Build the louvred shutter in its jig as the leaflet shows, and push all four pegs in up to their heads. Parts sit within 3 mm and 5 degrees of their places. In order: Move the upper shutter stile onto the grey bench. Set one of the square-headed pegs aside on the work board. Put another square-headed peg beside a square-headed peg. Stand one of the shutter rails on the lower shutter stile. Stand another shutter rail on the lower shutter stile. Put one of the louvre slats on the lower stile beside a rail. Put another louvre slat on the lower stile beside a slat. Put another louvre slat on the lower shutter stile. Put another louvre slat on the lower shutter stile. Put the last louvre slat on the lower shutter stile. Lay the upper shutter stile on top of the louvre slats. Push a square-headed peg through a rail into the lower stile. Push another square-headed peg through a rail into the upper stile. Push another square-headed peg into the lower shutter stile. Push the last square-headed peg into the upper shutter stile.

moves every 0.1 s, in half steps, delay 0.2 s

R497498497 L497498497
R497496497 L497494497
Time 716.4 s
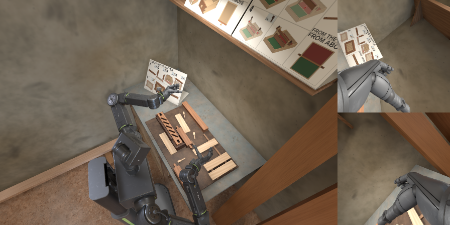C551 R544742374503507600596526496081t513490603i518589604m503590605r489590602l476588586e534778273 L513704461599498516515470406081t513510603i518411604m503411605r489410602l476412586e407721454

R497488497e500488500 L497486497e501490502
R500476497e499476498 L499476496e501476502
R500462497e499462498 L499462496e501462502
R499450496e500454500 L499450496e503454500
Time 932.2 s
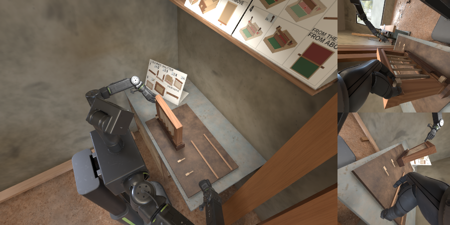C551 R547785330531594514452503588042t512502605i513577606m505536562r491534556l482533550e532697248 L465750479550584522456502590009t512476605i513446606m506463556r492465550l482466545e377706447

Li500499500m500501503r500501503l500501503
Lm500500502
Lm500500502r500500502
L488498491l500500501
L468494477500498500500
L458510460498492504500
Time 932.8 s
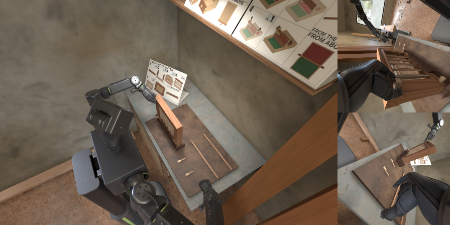C551 R547785330531594514452503588042t512502605i513577606m505536562r491534556l482533550e532696248 L465750479550584522456502590013t512479605i513442606m506464561r492466555l482468549e377706447

L466538446496480509500
L483568438494472513500e474550448
L501586439492466514500e485558451
L514592441490462515500e493548465
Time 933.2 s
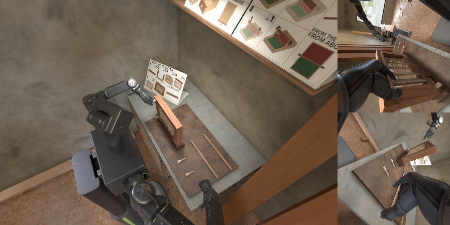C551 R547785329531594514452503588042t512502605i513577606m505536562r491534556l482533550e532696248 L459753473546585524451502587014t512479605i513442606m506464562r492466556l482468550e371710440

L517594442490462515500e497526479
L513590444492464514500
L510580450494468513500
L510566457494474510500
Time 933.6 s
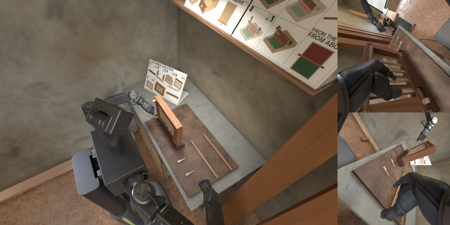C551 R547785329531594514452503588042t512502605i513577606m505536562r491534556l482533550e532697248 L460769463532591528433501574014t512479605i513442606m506464562r492466556l482468550e369718434

L509554467495478507500
L505536476496486505500
L502518487
hold
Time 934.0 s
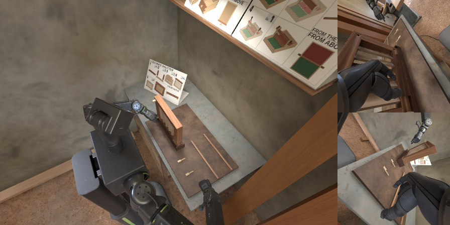C551 R547785329531594514452503588042t512502605i513577606m505536562r491534556l482533550e532697248 L462783455520593529421498561014t512479605i513442606m506464562r492466556l482468550e370721433

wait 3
L497500499
hold
hold
L498500501
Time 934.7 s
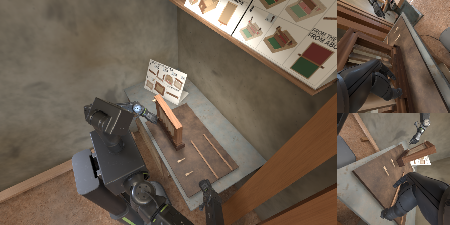C551 R547785329531594514452503588042t512502605i513577606m505536562r491534556l482533550e532697248 L462785454518594529419498559014t512479605i513442606m506464562r492466556l482468550e371722432

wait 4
R497498506504498500500
R493494523511496498500
R489490548521494497500 L499498498501498502500
R487482573533494493500
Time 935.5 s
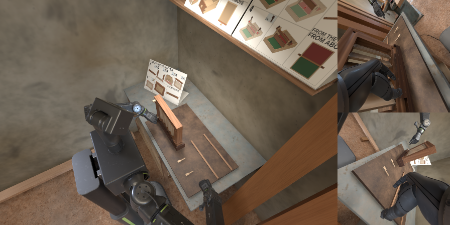C551 R547785330531594515452502588042t512502605i513577606m505536562r491534556l482533550e532697248 L462785454518594529419498559014t512479605i513442606m506464562r492466556l482468550e371722432

R489476592543498486500
R495470598549504481500
R504466595551514477500
R519468579547526473500e471584505
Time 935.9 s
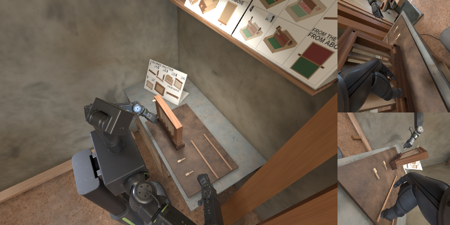C551 R546783342534589531449489585042t512502605i513577606m505536562r491534556l482533550e533702251 L462785454517594529419497558014t512479605i513442606m506464562r492466556l482468550e371722433

R532476555535538473500e463584503
R545494525520546475500e453584499
R547512493507550480500e445578493
R545526469495548484500e443568489
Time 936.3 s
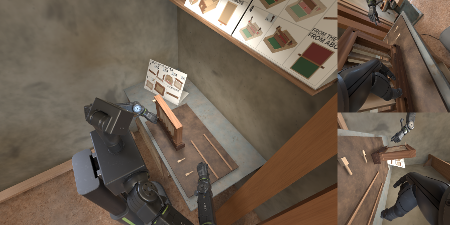C551 R549777358552571548457473586042t512502605i513577606m505536562r491534556l482533550e529715253 L462785454517594529419497558014t512479605i513442606m506464562r492466556l482468550e371722432

R535534457487542489500e445556488
R525536451483534494500e453544491
R514528460485524497500e464530491
R507518473490514499500
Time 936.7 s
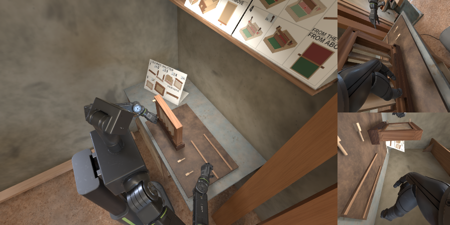C551 R558780354570565530481477595042t512502605i513577606m505536562r491534556l482533550e520727251 L462785454517594529419497558014t512479605i513442606m506464562r492466556l482468550e371721433

hold
hold
hold
hold
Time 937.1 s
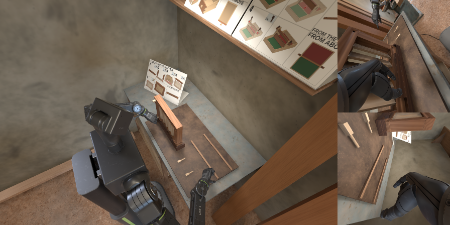C551 R560784348573566518491484598042t512502605i513577606m505536562r491534556l482533550e515731250 L462785454517594529419497558014t512479605i513442606m506464562r492466556l482468550e371722433

hold
R472506507497492502500t500501500
R444516514493484504500t500507500i500494500
R415526522489474504500t500511500i500490500
R400532526485468506500t500510500i500491500
R387534529483464507500t500509500i500491500
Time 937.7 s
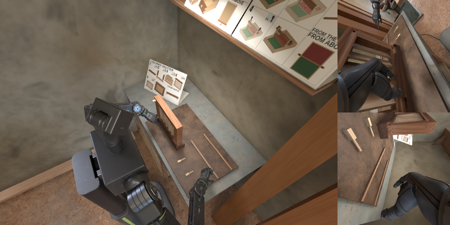C551 R556786350572567519487486598040t512503605i513575606m505536562r491534556l482533550e515731251 L462785454517594529419497558014t512479605i513442606m506464562r492466556l482468550e371722433

R384536531482464508500t500508500i500490500
R387538529483466507500t500508500i500494500
R398542527485468506500t500500499i500495499
R425550518490476506500t501506499i501491498m500500499r500500499l500500499
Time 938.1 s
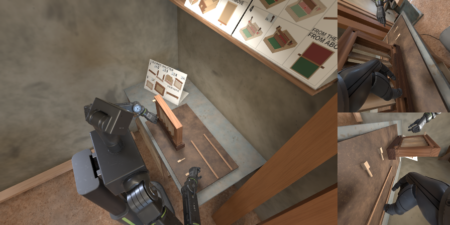C551 R537792355564572526468494595021t512516605i513562606m505536562r491534556l482533550e517732254 L462785454517594529419497558014t512479605i513442606m506464562r492466556l482468550e371722433

R453554511493484504500t501500500i500498500m500500501r501500500l500499500
R477540504t500505499i500496499m500500499r500500499l500500499
Rt500500501i499503500m500500501r500500501l500500501
hold
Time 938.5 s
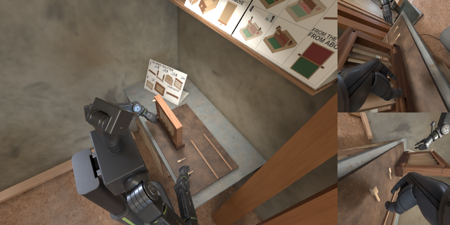C551 R522801360558576530454500589012t513521604i513555605m505536562r492534555l482533550e518736259 L462785454517594529419497558014t512479605i513442606m506464562r492466556l482468550e371722433

hold
Ri500501501
R499502498r500500499
R498520497498500501500t500500499
R499538494
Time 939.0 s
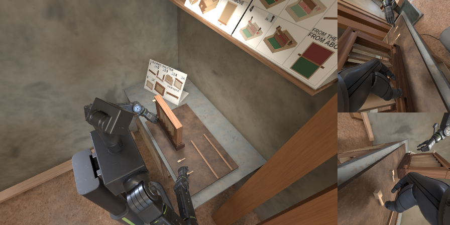C551 R521803360557576531452500588014t513521605i513557605m505536563r492534556l482533550e517737260 L462785454517594529419497558014t512479605i513442606m506464562r492466556l482468550e371722433

R499548494
R498546497
R498530497
hold
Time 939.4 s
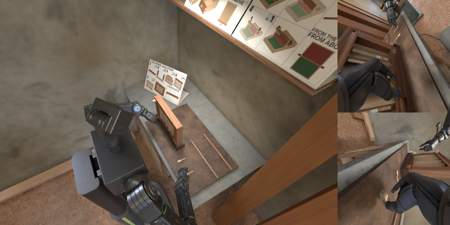C551 R521809360556577530452500588014t513521604i513558606m505536563r492534555l482533550e516739261 L462785454517594529419497558014t512479605i513442606m506464562r492466556l482468550e371722433

R499502498
hold
hold
hold
Rt500502500i500496499
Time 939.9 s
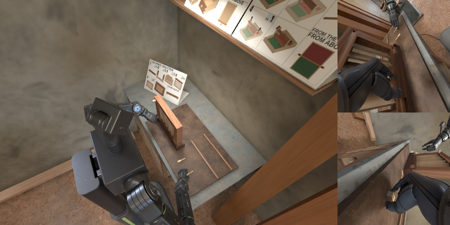C551 R521813360556577530452500588014t513521604i513558606m505536563r492534555l482533550e514741262 L462785454517594529419497558014t512479605i513442606m506464562r492466556l482468550e371722433

Rt500504501i500494500
Rt500504500
Rt500504500i501495500
Rt500505500i501494500
Ri501494500
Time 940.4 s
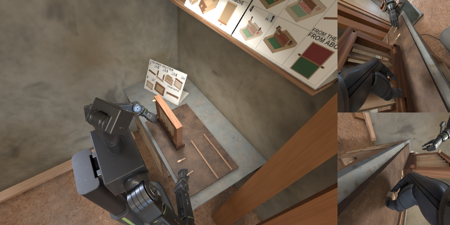C551 R521813360556577530452500588008t513524605i513552606m505536563r492534555l482533550e514741262 L462785454517594529419497558014t512479605i513442606m506464562r492466556l482468550e371722433

Rt500501500i500497500
Rt500505498i501494497m500500499l500500499
Rt501510497i502489496m500500497r500500498l501500498
Rt501507498i501493497
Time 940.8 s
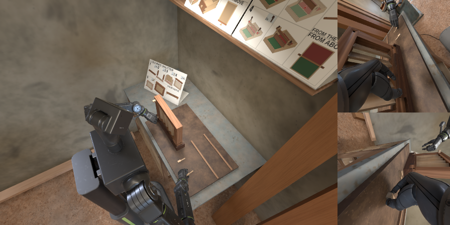C551 R521813360556577530452500588005t513526605i513550606m505536563r492534555l482533550e514741262 L462785454517594529419497558014t512479605i513442606m506464562r492466556l482468550e371722433

Rt500505498i500495498m500500497r500500497l501500498
Rm500500497l500500498
Rr500500498l500500498
Rm500500498r500501498
